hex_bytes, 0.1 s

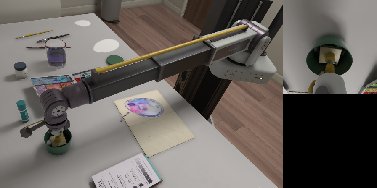R -165 706 456, -1 100 0, -77 0 64, 0. Camera 1583, 13 68 72, 98 -18 0

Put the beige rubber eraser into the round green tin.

8047FA83E800800800FFF
